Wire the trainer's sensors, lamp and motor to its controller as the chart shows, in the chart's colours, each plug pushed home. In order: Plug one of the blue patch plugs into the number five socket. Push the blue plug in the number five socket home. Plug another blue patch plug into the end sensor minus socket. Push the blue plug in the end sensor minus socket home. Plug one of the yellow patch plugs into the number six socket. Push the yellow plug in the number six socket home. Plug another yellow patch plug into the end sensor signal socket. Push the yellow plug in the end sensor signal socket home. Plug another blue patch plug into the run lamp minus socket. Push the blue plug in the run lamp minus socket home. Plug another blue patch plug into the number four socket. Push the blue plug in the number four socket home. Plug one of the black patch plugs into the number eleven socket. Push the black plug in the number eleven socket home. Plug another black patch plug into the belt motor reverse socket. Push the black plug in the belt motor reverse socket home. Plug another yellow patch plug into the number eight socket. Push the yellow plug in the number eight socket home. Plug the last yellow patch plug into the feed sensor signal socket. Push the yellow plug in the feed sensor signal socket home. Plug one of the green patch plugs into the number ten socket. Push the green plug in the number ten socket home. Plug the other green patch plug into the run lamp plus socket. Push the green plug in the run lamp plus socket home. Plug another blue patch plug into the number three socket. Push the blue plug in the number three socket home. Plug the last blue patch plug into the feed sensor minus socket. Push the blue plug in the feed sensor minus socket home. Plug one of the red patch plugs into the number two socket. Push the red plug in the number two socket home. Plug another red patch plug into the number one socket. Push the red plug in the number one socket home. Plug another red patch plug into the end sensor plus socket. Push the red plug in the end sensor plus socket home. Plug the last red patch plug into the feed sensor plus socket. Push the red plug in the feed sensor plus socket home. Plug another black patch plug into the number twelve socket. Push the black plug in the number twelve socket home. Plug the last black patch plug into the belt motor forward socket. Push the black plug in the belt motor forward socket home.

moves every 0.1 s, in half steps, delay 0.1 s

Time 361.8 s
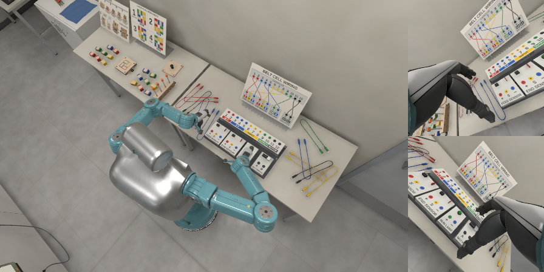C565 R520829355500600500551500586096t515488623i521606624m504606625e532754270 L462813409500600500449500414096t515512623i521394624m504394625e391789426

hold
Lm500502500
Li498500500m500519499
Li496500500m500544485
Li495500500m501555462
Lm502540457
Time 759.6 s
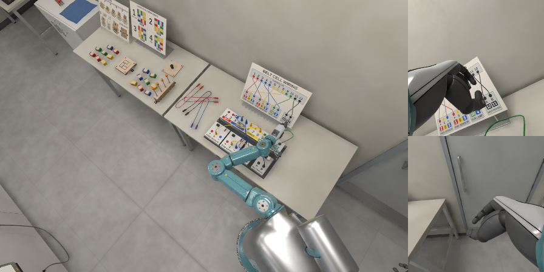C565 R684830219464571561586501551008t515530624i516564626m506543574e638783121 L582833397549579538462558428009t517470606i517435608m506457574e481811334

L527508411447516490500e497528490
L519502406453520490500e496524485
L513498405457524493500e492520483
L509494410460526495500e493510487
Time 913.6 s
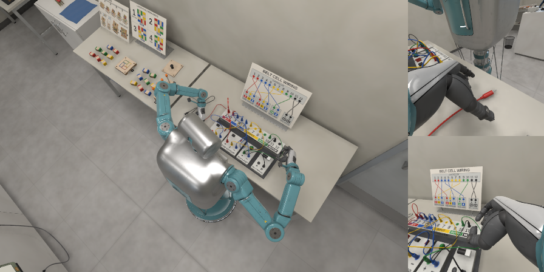C565 R570830363449570549569500572009t517530606i518564608m507544575e549824260 L440879442452585478456499590071t515512623i515395624m506457574e397803465

Lt500499501i500501501
L504502502497498506500t500488502i499513502
L509508507493496511500t500485501i499518498
L517514512487494521500i500514496e554516504
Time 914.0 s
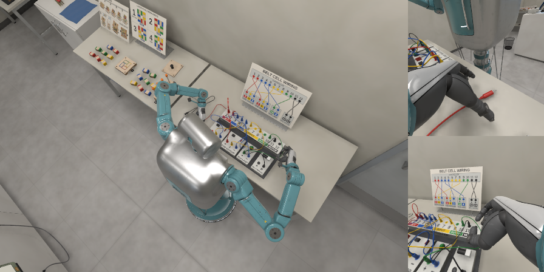C565 R570830363449570549569500572009t517530606i518564608m507544575e549824260 L441880442449582475455499589057t515504624i515408625m506457574e399804465

L522520517482492530500i500510489e576532503
L522524515484492530500i501511485e567544496
L513524508489494521500t500500497i501511488e543544493
L504518500495496509500t501495493i502510493
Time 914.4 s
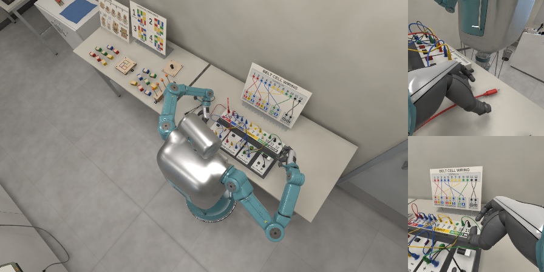C565 R570830363449570549569500572009t517530606i518564608m507544575e549824260 L445884445437568463450500587041t515496624i516423609m506457574e412812465

L500510500498498504500t501489486i501509499
Lt501489484i501507500
Lt500491488i500505500
Lt501491495i501504500
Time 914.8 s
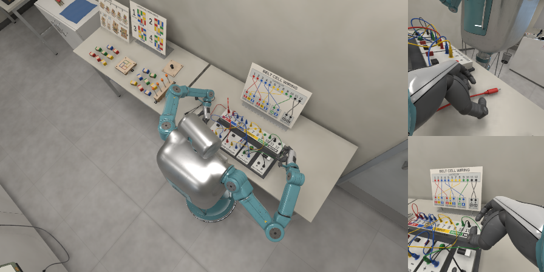C565 R570830363449570549569500572009t517530606i518564608m507544575e549824260 L445885445436567462449500586024t516483608i517433608m506457574e413813465

Lt501490498
Lt501492500i500501500
Lt500498499i501505498m500500499
Lt500502500i500501500m500500501
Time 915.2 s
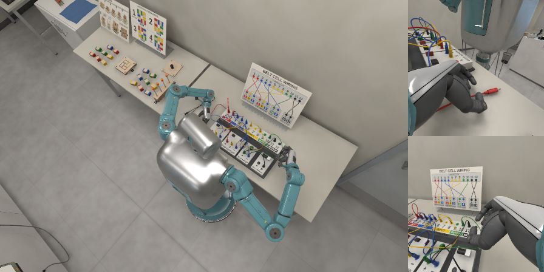C565 R570830363449570549569500572009t517530606i518564608m507544575e549824260 L445885445436567462449500586013t517474607i518436607m506457574e413813465

Lt500498500m500500501
L498500498
L481502490t500495500
L462506479t500496498i500504498m500500499
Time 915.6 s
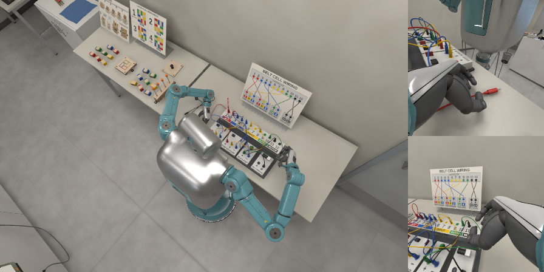C565 R570830363449570549569500572009t517530606i518564608m507544575e549824260 L444885444436567462449500586011t517472607i518436608m506457574e413813465

L453514474500498500500t501498500i499500500m500499500
L456518477i500499500
L470522484t500501501m500500501
L483524490
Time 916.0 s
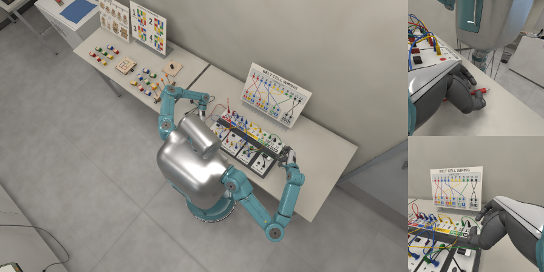C565 R570830363449570549569500572009t517530606i518564608m507544575e549824260 L435888439436567462449500586009t518470607i518436608m506456574e404814464

L493520495
L498514498
L500508500
hold
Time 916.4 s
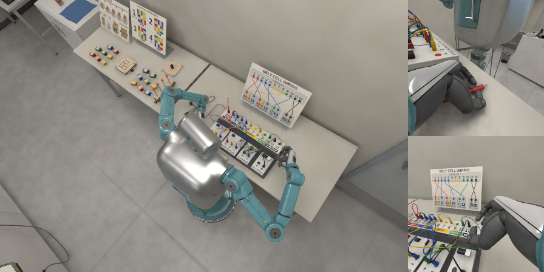C565 R570830363449570549569500572009t517530606i518564608m507544575e549824260 L434891438436567461449501586009t518471606i518436607m506457575e404815464

hold
L500504500502500500500t499496500i500503501
Lt499495500i500504501
Li500505500
Li500505500
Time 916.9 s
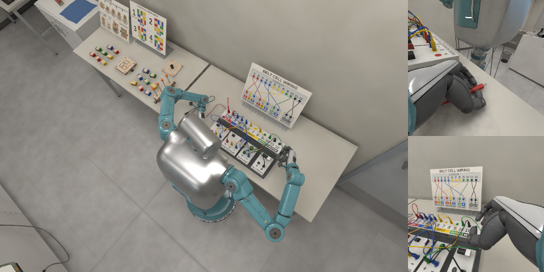C565 R570830363449570549569500572009t517530606i518564608m507544575e549824260 L434891438437567462449500586005t518467607i518438608m506457574e404815464

Lt500503500i500501500
Lt500500499i500502499m500500499
Lt500498498i501503498m500500497
Lt500495498i501505498
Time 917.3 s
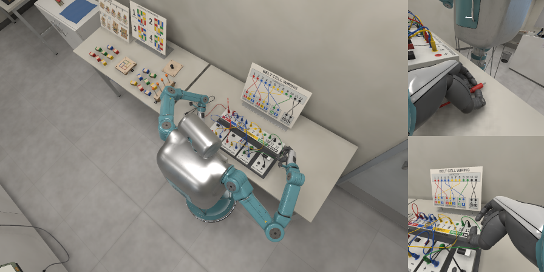C565 R570830363449570549569500572009t517530606i518564608m507544575e549824260 L434891438437567462449500586005t518468606i518440607m506457574e404815464

Lt500496498m500500497
Lt500495498i500505498m500500497
L498504502m500500497
Lt500495498i501505498m500500497
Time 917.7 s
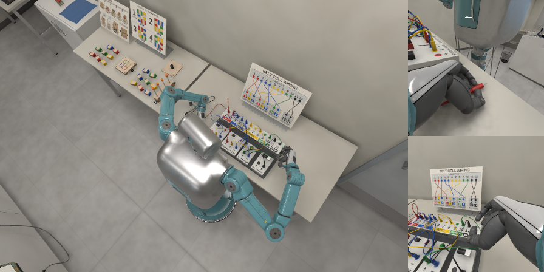C565 R570830363449570549569500572009t517530606i518564608m507544575e549824260 L434891438437567462449500586003t518467606i518442607m506456571e404815464

Lm500500497
Lm500500497
L498488502500500500500t500492496i501508496m500500497
L500464500502500498500t500491496m500500497e483472504
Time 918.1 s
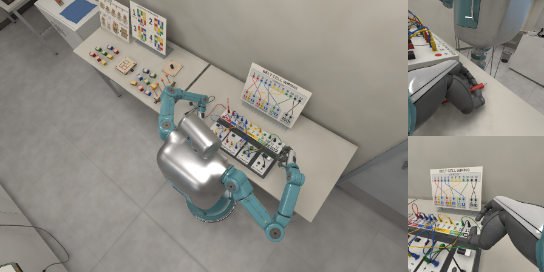C565 R570830363449570549569500572009t517530606i518564608m507544575e549824260 L434891438437567462449500586003t518466606i519442607m506455567e403815464

L509436495506502487500t501492497m500500497e469452506
L522416486511506473500t501496499i501505498m500500497
L535408480515508461500t501497500i501504499
L541408477516510454500i501504498
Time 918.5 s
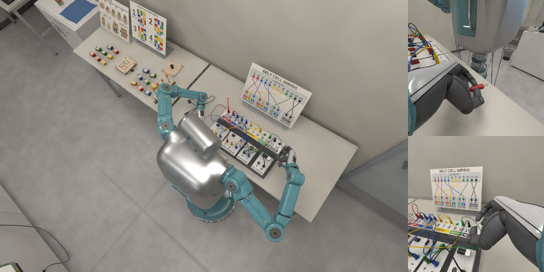C565 R570830363449570549569500572009t517530606i518564608m507544575e549824260 L437877437445578468451501587001t517465605i518443608m506455564e394804464

L543418475518510452500t501495498i501506497
L542430473518510450500t501494497i501507496
L539446474518510450500t501493497e459474487
L537458478518508450500t502492496i502508495e459482485
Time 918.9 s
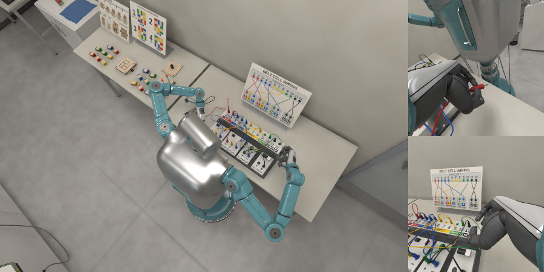C565 R570830363449570549569500572009t517530606i518564608m507544575e549824260 L448862432475596484459505591001t517465606i518443608m506455563e384797462

L535468480520508450500t502491496i502509495e460490483
L530476481520508450500e460498481
L530486483522508450500i501510494e458500481
L528496485522508450500
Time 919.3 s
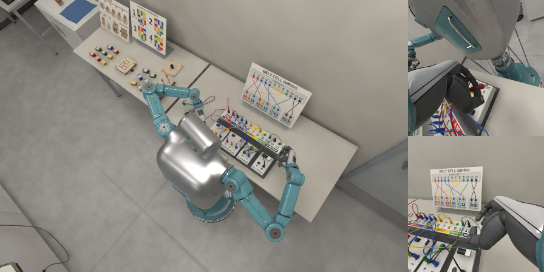C565 R570830363449570549569500572009t517530606i518564608m507544575e549824260 L455856429506600498466504594001t518465605i519443608m506455563e378796459

L528506487524508450500
L527516489524506450500t502492497i502508495
L527528491526506451500i502509495
L527540493528508453500t501491496
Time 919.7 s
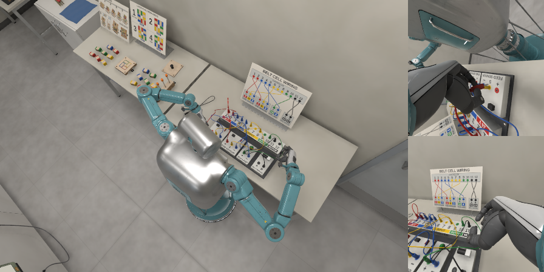C565 R570830363449570549569500572009t517530606i518564608m507544575e549824260 L464857427545588516472497596001t518465606i519443608m506455563e369799454

L523550493525508457500
L519554494523506462500i501510494
L513552495518504470500
L509546495513504477500
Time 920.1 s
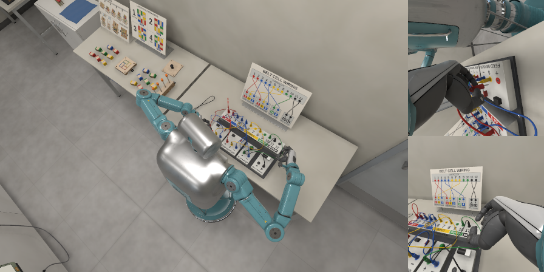C565 R570830363449570549569500572009t517530606i518564608m507544575e549824260 L469865426567569527474488596000t518465606i518443608m506455563e367803452

L504530497508504487500
L502514500503502494500t502492497i502508495
Lt501496499i501506497
Lt501497499i501505497
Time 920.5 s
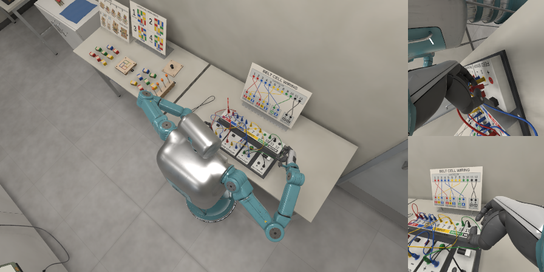C565 R570830363449570549569500572009t517530606i518564608m507544575e549824260 L471871426575559529475485596001t518465606i518443608m506455563e368806452

hold
hold
L498500498487492505500
L498502496477486507500
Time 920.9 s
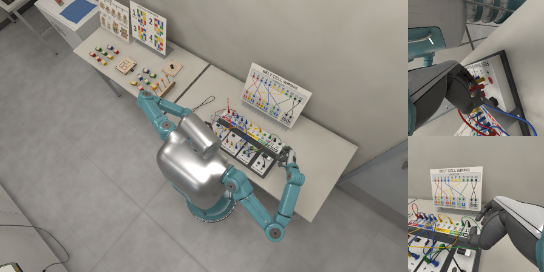C565 R570830363449570549569500572009t517530606i518564608m507544575e549824260 L471871426575559529475485596002t518466606i518443608m506455563e368806452

L498504498483490506500
L500506498494496501500
L500508498
L500510500
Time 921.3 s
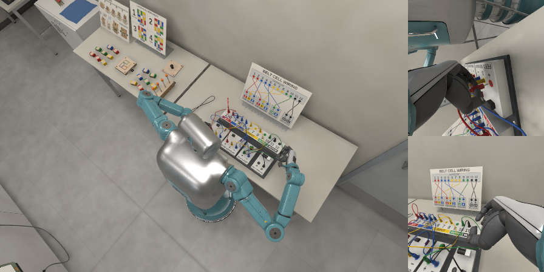C565 R570830363449570549569500572009t517530606i518564608m507544575e549824260 L470872425571565527469494595002t518466606i518443608m506455563e369806453

L500510500
L500510500
hold
hold
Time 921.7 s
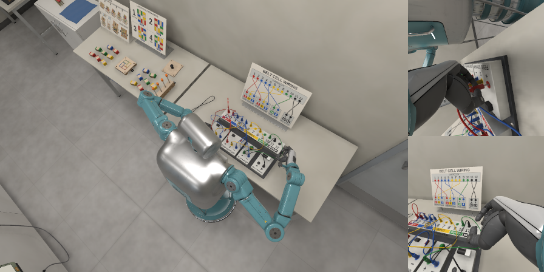C565 R570830363449570549569500572009t517530606i518564608m507544575e549824260 L470874425571565527469494595002t518466606i519443608m506455563e369807453

hold
L500504500
L498506502
L498508502
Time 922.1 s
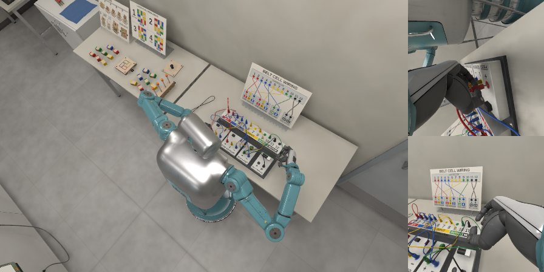C565 R570830363449570549569500572009t517530606i518564608m507544575e549824260 L470875425571565527469494595002t518466606i519443608m506455563e369807453

L500508502t502495499
L500510502t502494498i501507496
Lt502493498
L500506500t502492497i502508496
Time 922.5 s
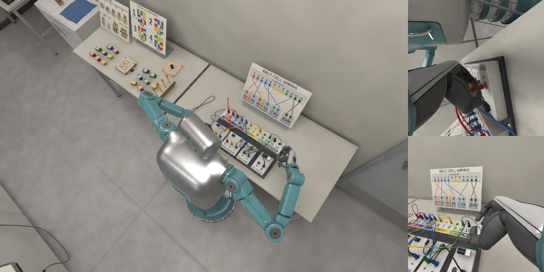C565 R570830363449570549569500572009t517530606i518564608m507544575e549824260 L470876425571565527469494595001t518465606i518443607m506455563e370807453

Lt501491496i502509495
Lt501490496i502510494
hold
Lt502491496
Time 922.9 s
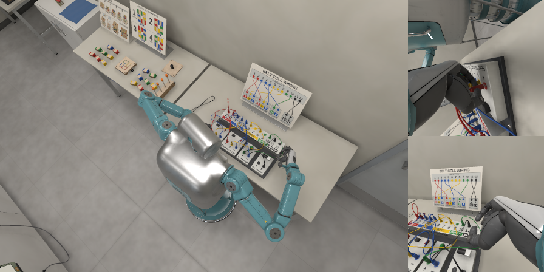C565 R570830363449570549569500572009t517530606i518564608m507544575e549824260 L470876425571564527469494595001t518465606i518443608m506455563e370808453

hold
hold
Lt501495498i501505497
Lt499500500i500501500
Lt500501500i500499500
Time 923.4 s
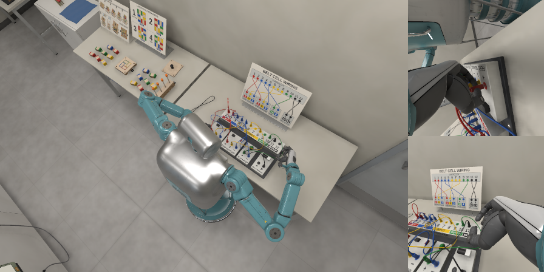C565 R570830363449570549569500572009t517530606i518564608m507544575e549824260 L470876425571564527469494595001t518465606i518443608m506455563e370808453

Lt500502500i500498500
Lt501502500i500498500
Lt501503501i500498500
Lt500502500
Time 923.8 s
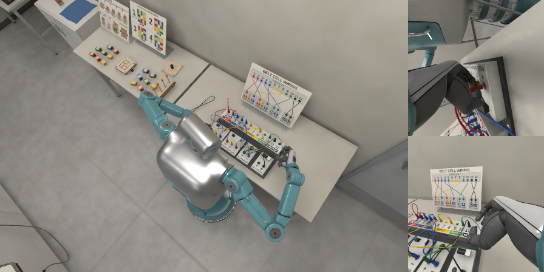C565 R570830363449570549569500572009t517530606i518564608m507544575e549824260 L470877425571565527469494595005t518467606i518440608m506455563e370808453

Lt500501500i500497500m500501504
L500490500498498498500m500502507
L500474500497496496500m500502507
L500468498495494493500m500500506
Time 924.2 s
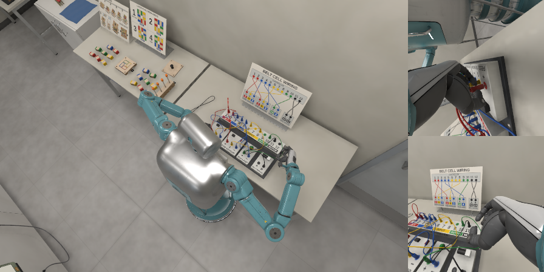C565 R570830363449570549569500572009t517530606i518564608m507544575e549824260 L470874425572564528467496594007t518469606i518437608m506457569e369807452

L502476500495494491500m500499504
L502488500497496494500m500499503
L500496502498498498500
Lm500500501
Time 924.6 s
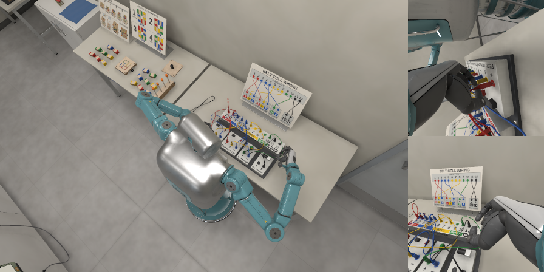C565 R570830363449570549569500572009t517530606i518564608m507544575e549824260 L470871425573562528464500593007t518469606i518437608m506456573e367806451

L500500500
hold
Lt500497500i500503500
Lt500495500i500505500
L502498498500500498500i500505500
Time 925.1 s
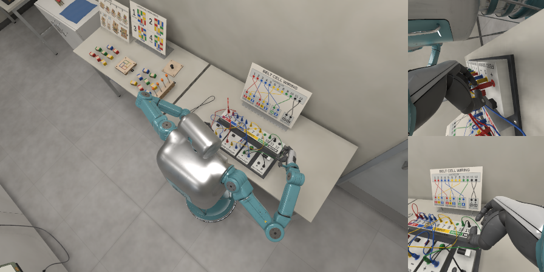C565 R570830363449570549569500572009t517530606i518564608m507544575e549824260 L470871426573562528464500593005t518467606i518439608m506457574e367806451

Li500505500
Li501505500
Lt500499500i501505500
Lt500498500i501505499
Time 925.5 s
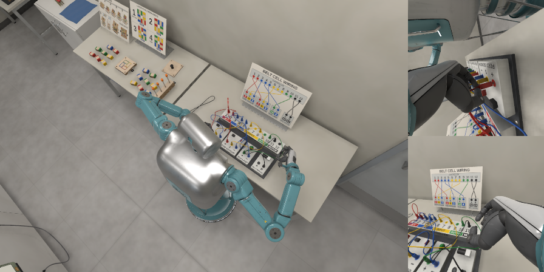C565 R570830363449570549569500572009t517530606i518564608m507544575e549824260 L471870425574561528464500593000t518464606i519445608m506457574e367806451

Lt500500499i500502499
Lt500495497i501506496m500500498
L500504502t501490495i502510494m500500497e505496507
L500506502t501489495i502511494m500500497
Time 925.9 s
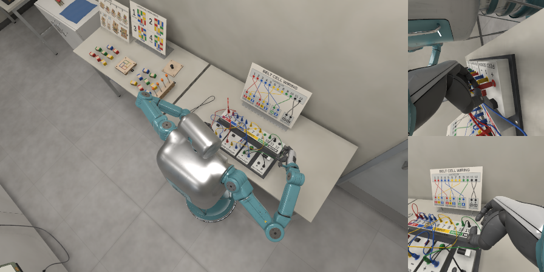C565 R570830363449570549569500572009t517530606i518564608m507544575e549824260 L471870425574561528464500593000t518464606i519447608m506457573e367806451

L498508502m500500497
L498512502m500500497
Lm500500497
L498510502m500500497
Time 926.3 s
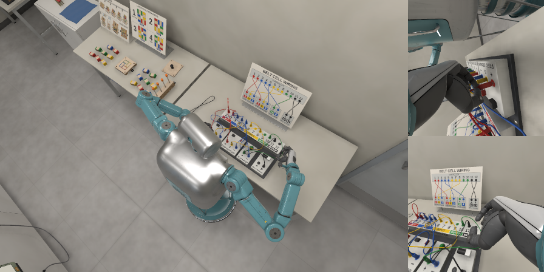C565 R570830363449570549569500572009t517530606i518564608m507544575e549824260 L471871425574561529464500593000t517463606i519447608m506456568e368805452

hold
Lm500500497
hold
L498510502
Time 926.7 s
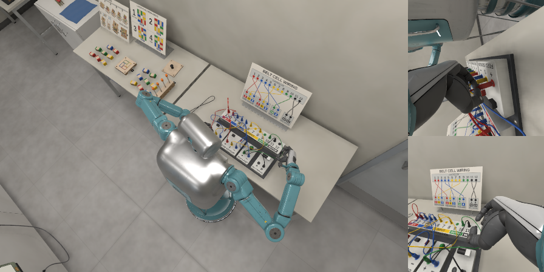C565 R570830363449570549569500572009t517530606i518564608m507544575e549824260 L471871425574561529464500593000t517463606i519447608m506456565e367805452

L498512502m500499498
L496516503
L496518503
hold
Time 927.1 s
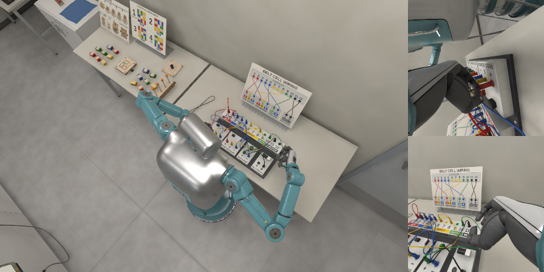C565 R570830363449570549569500572009t517530606i518564608m507544575e549824260 L470872426574561529464500593000t517463606i519447608m506455563e368805452

L498512502
hold
hold
L500506500
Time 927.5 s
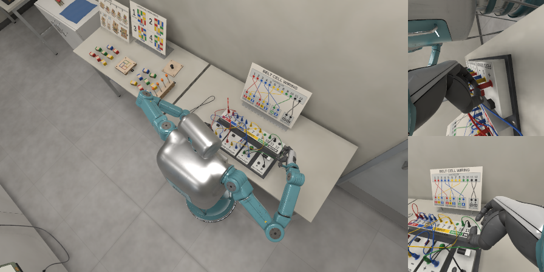C565 R570830363449570549569500572009t517530606i518564608m507544575e549824260 L470872426574561529464500593000t517463606i519446608m506455563e368805452

L500500498500500500500t501494496i501506495m500500502
L500496498t501502500i500496498m500500504e493506493
L498492498t500508501i499489499m500502508
L492480497t500509502i499488500m500501509
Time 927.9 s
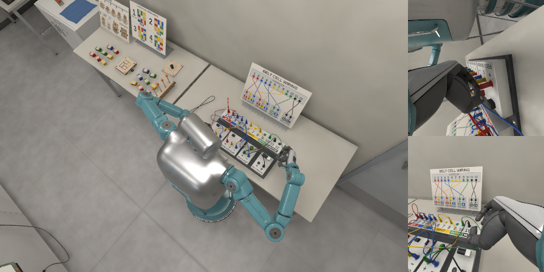C565 R570830363449570549569500572009t517530606i518564608m507544575e549824260 L470872426574561528464500593000t518464606i519445607m506456566e367806452

L488468497i499492501m500500506
L488462497t499502500m500499503
L492470497t500500499
L496486500m500500501
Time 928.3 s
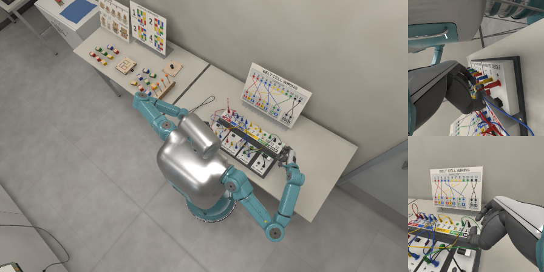C565 R570830363449570549569500572009t517530606i518564608m507544575e549824260 L468865425574561529464500593011t517471607i518434608m506456574e362803448

hold
hold
Ri500501500
Rt501497504i499505506
Rt500487514i497517515
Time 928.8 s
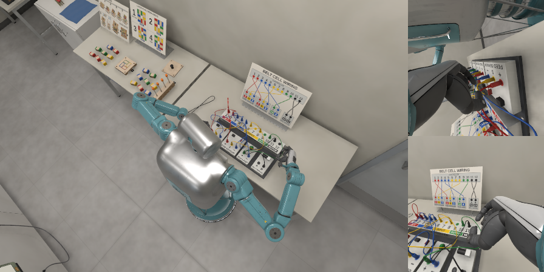C565 R570830363449570549569500572010t518529607i517565609m507544575e549824260 L468864425574561529464500593011t518471606i518434608m506456574e362803448

Rt501474517i497531516
Rt500466512i499534508
Rt499475505
Rt498485499i501509498
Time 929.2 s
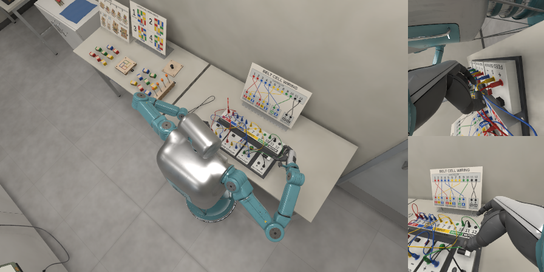C565 R570830363449570549569500572064t518495625i515604624m507544575e549824260 L468864425574561529464500593011t518471606i518434608m506456574e362803448

Rt497493498
hold
hold
hold
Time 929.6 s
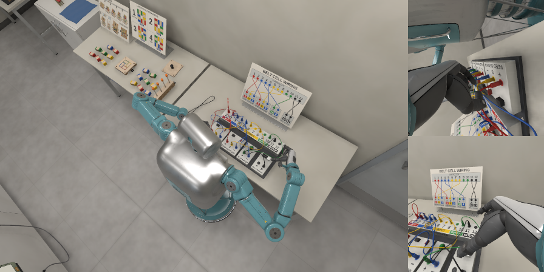C565 R570830363449570549569500572069t515488623i515601625m507544575e549824260 L468864425574561529464500593011t518471606i518434608m506456574e362803448

hold
R498498502t500502501i500501500 L500498500498500500500
R490484513504494502500t500511501i500495500 L499490506494498501500t500499500i500502500
R483470528509488505500t500516501i500490500 L499480512487494505500t500496499i500504499m500500498
R472472547519480508500i500489500 L498464518477490509500t500499500i500501500m499500500
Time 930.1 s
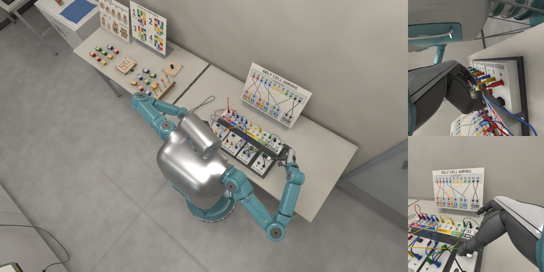C565 R568827366446568549566499575056t515498624i515595626m507544575e551822262 L468862426573563527462504592009t518470606i518436608m506456574e361802447

R462482562529476511500t500511500i500489500 L498450520469484510500m500500501
R458496567533472512500t500513500i500488500 L501448524460476511500
R458506565533472512500t500514500i500489500 L505454527454472511500t500501500
R463512560529476510500t500512500i500489500 L509464529453470508500
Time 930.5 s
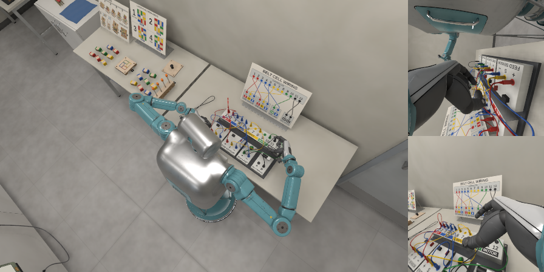C565 R560824377432554550553489584036t515511624i515582626m507544575e556821266 L467854430565573520450522584009t518470606i518436608m506457574e358800444

R467514555523478507500t500510500i500488500 L507468527453470506500
R468514553517476506500t500508500i500488500 L505472527453470506500
R463514556514474504500t500509500i500494500 L503476527453468508500
R456514565508468503500t500503500i500494500 L501478528453468508500
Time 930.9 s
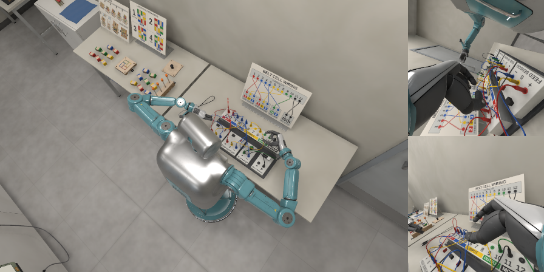C565 R552827389421543544538478590017t515524624i515568626m507544575e563825275 L468847435558581506432544559009t518470606i518436608m506457574e357799443

R449512576504462502500t500504500 L497478528453468506500
R439510587496458502500t500502499i500496499 L490478531455468507500
R432510595488454499500t501511498i502489497m500500498 L488480533455468509500
R428506596480454500500t500501500i500499500m499500500 L484482534455466509500
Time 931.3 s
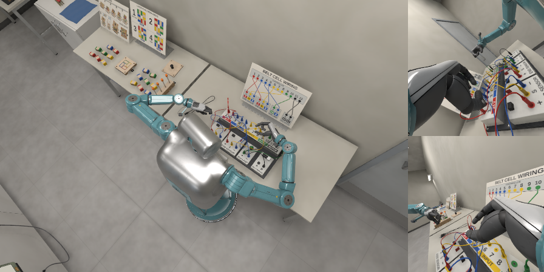C565 R539829404411541520512479597009t515529624i516563625m507544575e567836299 L466843441553584491419554524009t518470606i518436608m506457574e355798441

R428504596474458501500t500506499i500495499m500500498 L480482536455466509500
R433502587474464501500t500497501i499506501m500500501 L476482535457466509500
R441500576479470504500 L471482537456466511500
R455500557487476505500 L467484538456464511500e476492469
